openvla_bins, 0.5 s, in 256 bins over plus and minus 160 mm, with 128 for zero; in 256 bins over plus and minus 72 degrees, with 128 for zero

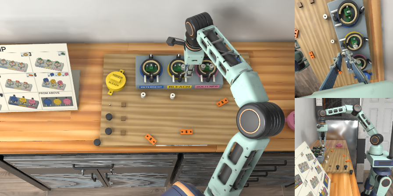R 157 -104 1250, -1 43 90, -1 -90 43, 17. Base. Camera 1239, 1 -42 -91

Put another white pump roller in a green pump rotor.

94 96 153 128 128 128 16 128 128 128
